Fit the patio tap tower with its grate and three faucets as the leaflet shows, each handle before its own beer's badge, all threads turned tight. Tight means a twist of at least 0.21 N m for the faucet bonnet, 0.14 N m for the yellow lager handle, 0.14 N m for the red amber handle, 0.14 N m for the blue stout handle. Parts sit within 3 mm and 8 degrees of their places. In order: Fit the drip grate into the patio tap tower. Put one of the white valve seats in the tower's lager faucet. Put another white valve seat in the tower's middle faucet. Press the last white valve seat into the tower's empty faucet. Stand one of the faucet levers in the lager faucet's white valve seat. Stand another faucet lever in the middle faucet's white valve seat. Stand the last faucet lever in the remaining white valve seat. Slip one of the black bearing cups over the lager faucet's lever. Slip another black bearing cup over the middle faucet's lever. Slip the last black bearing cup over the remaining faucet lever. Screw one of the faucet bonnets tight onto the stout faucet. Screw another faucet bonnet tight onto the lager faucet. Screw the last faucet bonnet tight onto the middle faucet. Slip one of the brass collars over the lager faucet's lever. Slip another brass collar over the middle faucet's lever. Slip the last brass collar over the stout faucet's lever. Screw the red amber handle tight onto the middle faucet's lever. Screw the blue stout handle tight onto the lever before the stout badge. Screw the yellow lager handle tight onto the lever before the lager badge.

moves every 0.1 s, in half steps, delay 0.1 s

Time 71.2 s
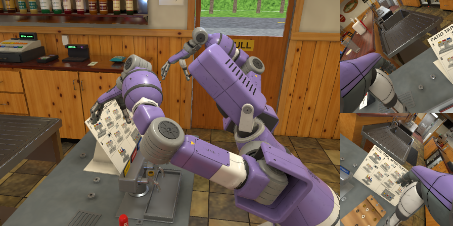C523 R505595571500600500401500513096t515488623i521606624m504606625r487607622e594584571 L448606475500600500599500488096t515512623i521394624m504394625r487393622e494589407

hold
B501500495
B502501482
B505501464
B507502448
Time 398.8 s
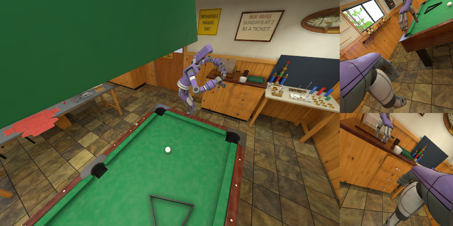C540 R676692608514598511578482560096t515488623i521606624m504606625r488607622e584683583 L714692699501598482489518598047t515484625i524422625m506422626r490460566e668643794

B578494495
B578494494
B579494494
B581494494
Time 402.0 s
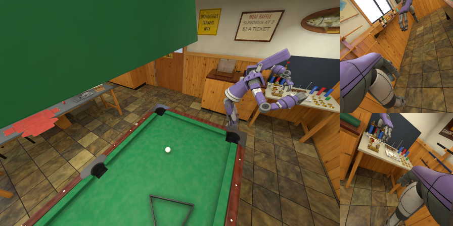C540 R834692504515598510583482552096t515488623i521606624m504606625r488607622e743683486 L881692591499598482499518598047t515484625i524422625m506422626r490460566e848643688

B504500498
B509500494
B516501489
B523502485
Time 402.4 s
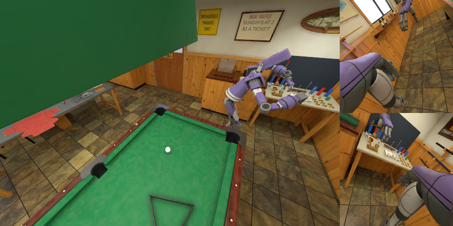C540 R835691502516598510584482551096t515488623i521606624m504606625r488607622e745683485 L883692589499598482500518598047t515484625i524422625m506422626r490460566e851643686

B530502480
B537503476
B543503471
B549503467
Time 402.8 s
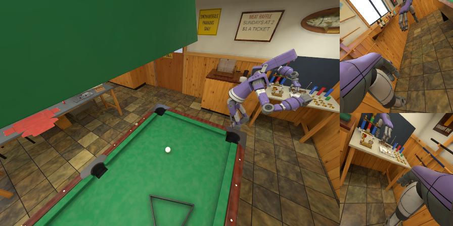C540 R840691492516598509587482546096t515488623i521606624m504606625r488607622e749683481 L894692575498598482506518598047t515484625i524422625m506422626r490460566e865643676

B553502464
B559503461
B563503458
B566503456
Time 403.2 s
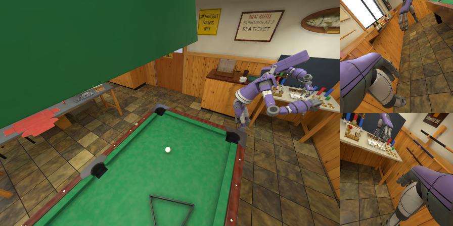C540 R849691473517598507591482537096t515488623i521606624m504606625r488607622e756683473 L910692550496598482516518597047t515484625i524422625m506422626r490460566e892643654

B571503452
B573503451
B575503450
B576503449
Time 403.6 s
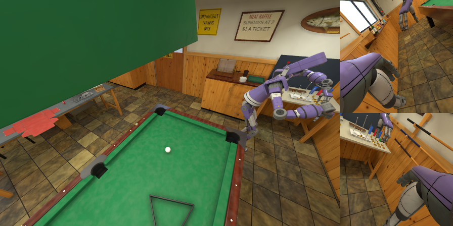C540 R855691451517598505595482526096t515488623i521606624m504606625r488607622e764683460 L926692521494598483528518594047t515484625i524422625m506422626r490460566e923643622

B577503448
B578503448
B578503448
B576503449
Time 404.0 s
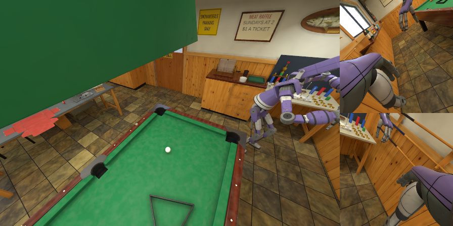C540 R860691419518598502598482510096t515488623i521606624m504606625r488607622e770683446 L941692476491598484543518589047t515484625i524422625m506422626r490460566e951643583

B573503451
B571503452
B568503454
B564503457
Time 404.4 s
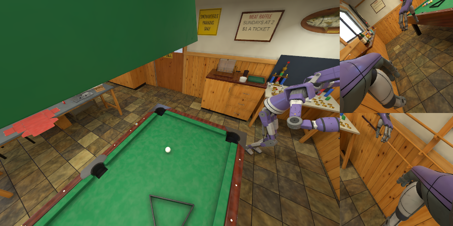C540 R860691393518598499598482496096t515488623i521606624m504606625r488607622e775683431 L948692438489598486555518582047t515484625i524422625m506422626r490460566e973643541

B559503460
B556503463
B550502467
B543502471
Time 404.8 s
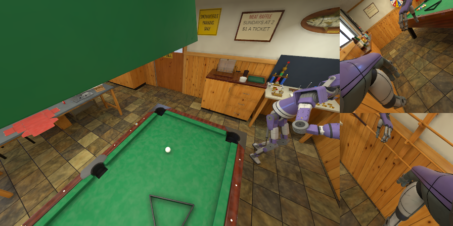C540 R857692371518598498597482485096t515488623i521606624m504606625r488607622e777683418 L949692406488598487564518575047t515484625i524422625m506422626r490460566e987643504

B537502474
B531503479
B524502484
B517501489
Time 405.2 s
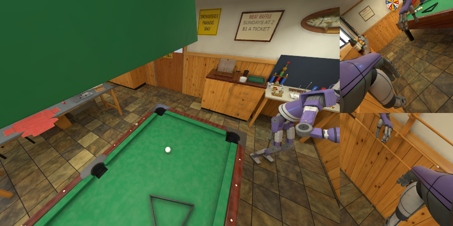C540 R854692358518598496596482479096t515488623i521606624m504606625r488607622e777683410 L948692387487598488569518571047t515484625i524422625m506422626r490460566e993643480

B510501493
hold
hold
hold
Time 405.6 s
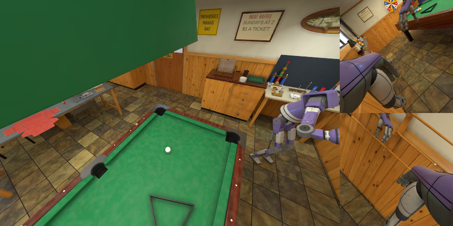C540 R853692355518598496596482477096t515488623i521606624m504606625r488607622e777683408 L948692382487598488570518569047t515484625i524422625m506422626r490460566e995643473

hold
hold
hold
hold
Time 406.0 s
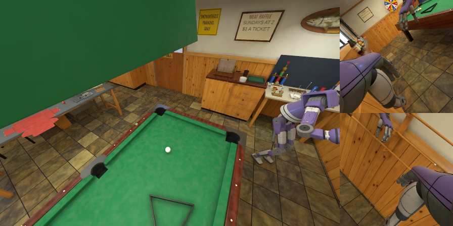C540 R853692355518598496596482477096t515488623i521606624m504606625r488607622e777683408 L948692382487598488570518569047t515484625i524422625m506422626r490460566e994643473

L499524510503506494500
L496554520505516489500
L494584536510526481500
L495602546511532477500
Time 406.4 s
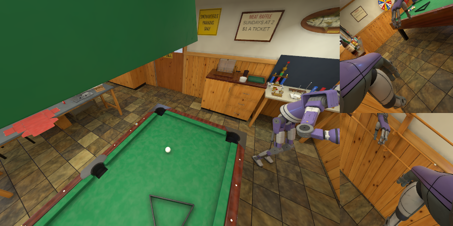C540 R853692355518598496596482477096t515488623i521606624m504606625r488607622e777683408 L948699385491599491575513565047t515484625i524422625m506422626r490460566e994644472

L493614558513538475500e496516479
L495612560513542475500
L496608566513544477500
L500608570512546479500
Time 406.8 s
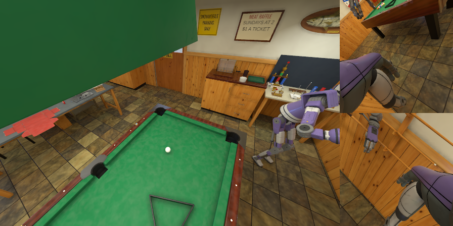C540 R853692355518598496596482477096t515488623i521606624m504606625r488607622e777683408 L947722397508600500591493542047t515484625i524422625m506422626r490460566e994647469

L501608577512550479500e494524479
L503604579514552480500e491524473
L504600583514556482500e491526473
L506596583514558485500e489530475
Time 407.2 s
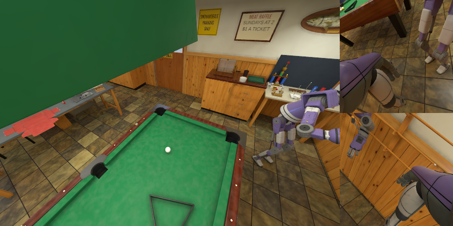C540 R853691355518598496596482477096t515488623i521606624m504606625r488607622e777683408 L948743412522597504597477507047t515484625i524422625m506422626r490460566e993653464

L510596590516562488500e488540479
L512586586515560490500e488546484
L514586590517562490500e485552486
L516580584517562492500e485554490
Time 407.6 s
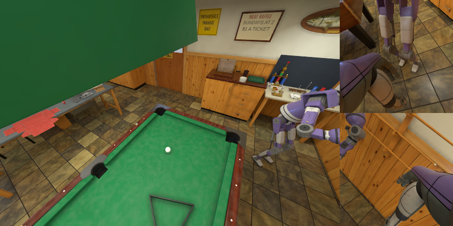C540 R853692355518598496596482477096t515488623i521606624m504606625r488607622e777683408 L951762431532595502588471463047t515484625i524422625m506422626r490460566e990661460

L517574582517564494500e483552490
L517572582519564496500e482558498
L519564577518562498500e480554498
L519562575520562498500e480554502
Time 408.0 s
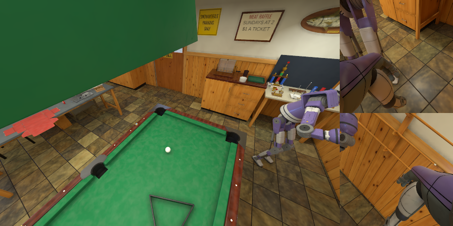C540 R853691355518598496596482477096t515488623i521606624m504606625r488607622e777683408 L955778447536593499562475425047t515484625i524422625m506422626r490460566e987672459

L520558571520562500500e476552499
L520556567520562500500e475554505
L523552563522560501500e473552503
L522546557522556499500e473552509
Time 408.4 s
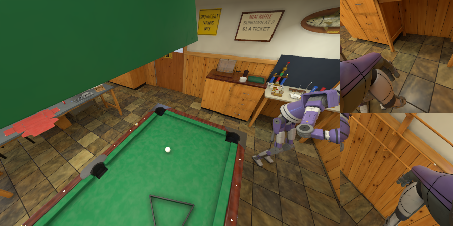C540 R853692355518598496596482477096t515488623i521606624m504606625r488607622e777683408 L959790461534594496523488403047t515484625i524422625m506422626r490460566e982683459

L517536546518546498500e477542507
L510524531512532499500
L506512517508516499500
hold
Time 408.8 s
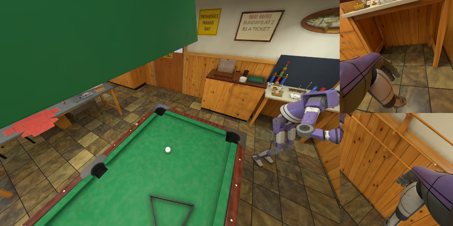C540 R853692355518598496596482477096t515488623i521606624m504606625r488607622e777683408 L962796470534594498494500400047t515484625i524422625m506422626r490460566e978691460

L500500500500500500500
hold
hold
hold
R500506500 L500504500
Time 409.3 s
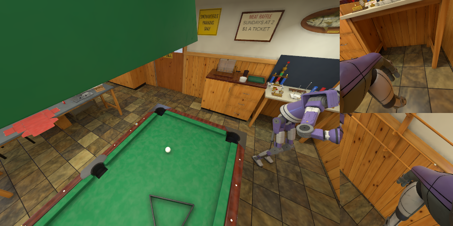C540 R853692355518598496596482477096t515488623i521606624m504606625r488607622e777683408 L962797470534594498493500400047t515484625i524422625m506422626r490460566e977692460

R500514500e500512500 L500510502e502514504
R500522500502500500500e498522496 L498518504502500500500e505524509
R500528500e499530494 L497526506e509534509
R500530500e497534494 L500530502e509538507
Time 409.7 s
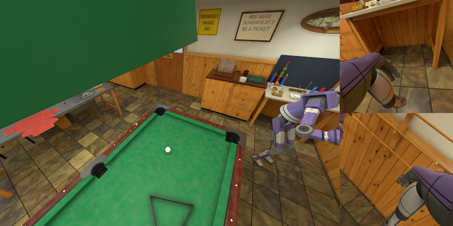C540 R853695355517598497596482477096t515488623i521606624m504606625r488607622e777686408 L962799471534594499493501400047t515484625i524422625m506422626r490460566e978694461

R500538500e497542494 L500536502500500500500e509544507
R500544500e497548494 L500544502e509550507
R500548500e496550496 L500550500e505554505
R500552500e496550498 L500554498e502556504
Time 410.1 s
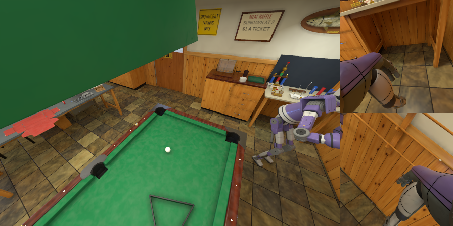C540 R853703355517598497596482477096t515488623i521606624m504606625r488607622e776694406 L962808471534594499493502400047t515484625i524422625m506422626r490460566e979703462

R500550500e496548498 L500550498e502552504
R500544500e498544498 L500546500e504548504
R500542500e498544496 L500542500e504546504
R500542500e498544496 L502542500e504546504
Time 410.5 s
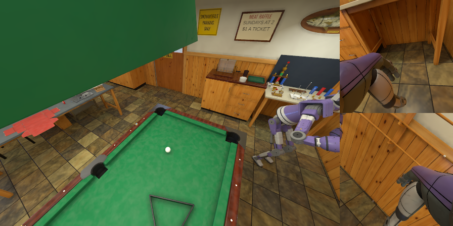C540 R853713355517598497596482477096t515488623i521606624m504606625r488607622e776704406 L962818471534594499493501400047t515484625i524422625m506422626r490460566e979714463

R500542500e498542496 L502542498e504544502
R500544500e498544498 L500544500e502546502
R500540500e498542498 L498542498e502544502
R500538500e498540498 L498540498e504542502
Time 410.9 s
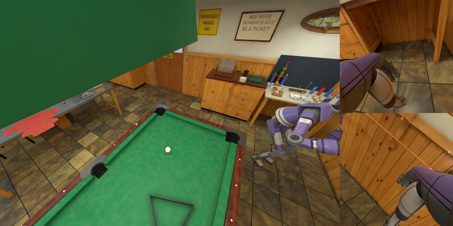C540 R853722355518598497596482477096t515488623i521606624m504606625r488607622e775713406 L962826471534594499493501400047t515484625i524422625m506422626r490460566e980723463

R500542500e498540498 L500542500e502544502
R500542500e498540498 L500542500e502542502
R500544500e498540498 L500542500e502544502
R500542498e498540500 L500542498e502544502
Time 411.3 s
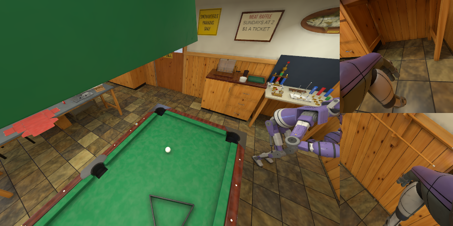C540 R853731355517598497596482477096t515488623i521606624m504606625r488607622e775721405 L962835471534594499493501400047t515484625i524422625m506422626r490460566e980733464

R500546500e498542500 L500544500e502544502
R500542500e498540498 L500544500e502544502
R500542500e498540498 L500542500e502542500
R500542500e498540498 L502542500e502542500
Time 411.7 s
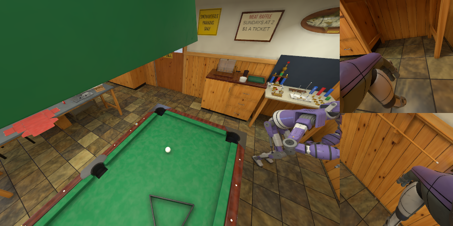C540 R853739355517598497596482477096t515488623i521606624m504606625r488607622e774729405 L962844471534594499493501400047t515484625i524422625m506422626r490460566e981741464

R500544500e496542498 L502542500e502544500
R500546500e496542498 L500546500e502546502
R500546500e496544498 L498546500e502548500
R500546500e496544498 L500546500e502546500
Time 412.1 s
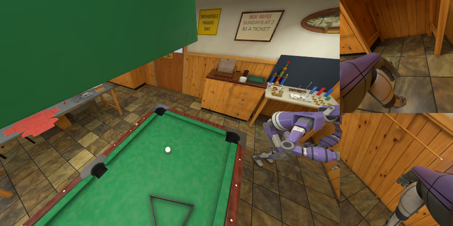C540 R853749355517598497596482477096t515488623i521606624m504606625r488607622e774738405 L962853471534594499493501400047t515484625i524422625m506422626r490460566e981751464

R500544500e496542496 L500544500e504546500
R500548498e496544496 L500548500e502548500
R500544498e496544496 L500544498e504546500
R500544500e496542496 L500544498e504546500
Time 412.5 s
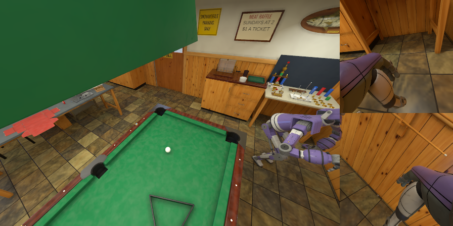C540 R853758355517598497596482477096t515488623i521606624m504606625r488607622e773747404 L962862471534594499493501400047t515484625i524422625m506422626r490460566e981761464

R500544500e496544496 L500544500e506546499
R500542500e497544494 L500542500e506546499
R500542500e497542494 L500542500e506546499
R500546500e495544495 L500546500e504548500
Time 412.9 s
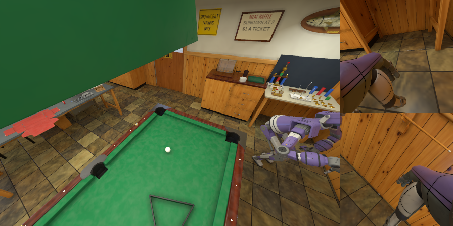C540 R853767355518598497596482477096t515488623i521606624m504606625r488607622e772756403 L962871471534594499493501400047t515484625i524422625m506422626r490460566e982770464

R500546500e495544495 L500546500e504548500
R500544500e495542495 L500544500e506548501
R500542500e495542493 L500542498e506546499
R500542500e495542493 L500544498e506548499
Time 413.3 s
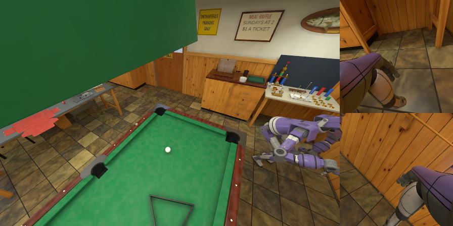C540 R853776355517598497596482477096t515488623i521606624m504606625r488607622e771765402 L962880471534594499493501400047t515484625i524422625m506422626r490460566e983780464

R500544500e495542495 L500544498e506548499
R500542500e495540495 L500542500e506546501
R500540500e495538495 L500542500e506544501
R500536500e495536495 L500538500498500500500e506542503
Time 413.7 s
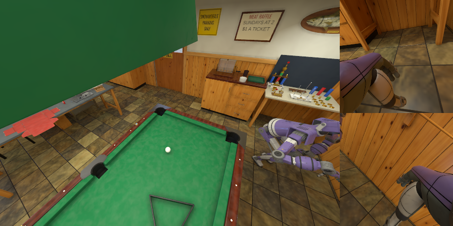C540 R853784355518598497596482477096t515488623i521606624m504606625r488607622e770773401 L962889470534594499493501400047t515484625i524422625m506422626r490460566e984790464

R500534502500500500500e495534493 L500534500e508540503
R500526500e495528493 L500526498e510534503
R500518500e495518495 L500520498e505526505
R500512500e496508500 L502514500e502516504
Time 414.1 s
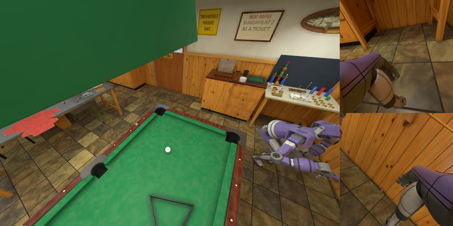C540 R853791355518598496596482477096t515488623i521606624m504606625r488607622e769780400 L962895470534594498493500400047t515484625i524422625m506422626r490460566e986798464

Le500508504
R500502500
hold
R500500500498500500500
R500502500
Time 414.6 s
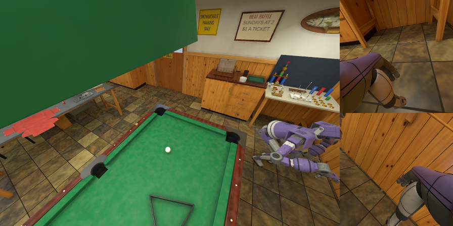C540 R853791355518598497596482477096t515488623i521606624m504606625r488607622e768781399 L962896470534594498493500400047t515484625i524422625m506422626r490460566e986800465

L498502500
R500512500e496502502 L498510500e497512508
R500528498502500500500e492510499 L500524500e496528516
R500544498e490520499 L500540500e496544518
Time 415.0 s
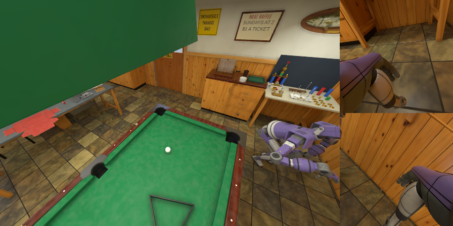C540 R853792355518598496596482477096t515488623i521606624m504606625r488607622e768781400 L962897470534594498493500400047t515484625i524422625m506422626r490460566e986800466

R500550498e490528501 L500550498e494550515
R500546500e491526505 L500548498e492548513
R500540502e491522505 L500542500e492542513
R500528502e491510505 L500528502e494530513
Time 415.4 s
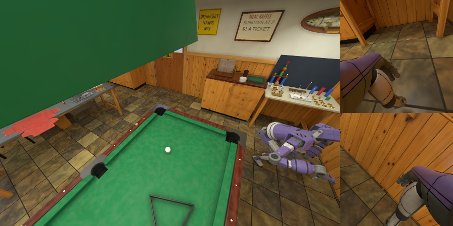C540 R853801355518598497596482477096t515488623i521606624m504606625r488607622e766786400 L962906470534594498493501400047t515484625i524422625m506422626r490460566e985810469

L500514502e497514512
hold
hold
hold
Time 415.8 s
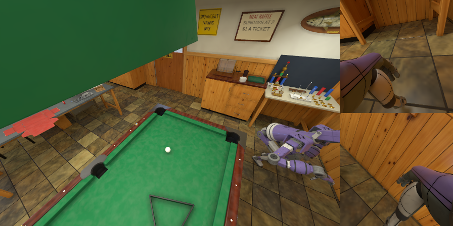C540 R853805355518598496596482477096t515488623i521606624m504606625r488607622e765787400 L962910470534594498493500400047t515484625i524422625m506422626r490460566e984814471

hold
Lt501501500i500499501
Lt500506501i498492502m500508497
Lt500516501i495483501m499523482
Lt500523499i495480499m500531463
Lt501521498i494482497m500522459
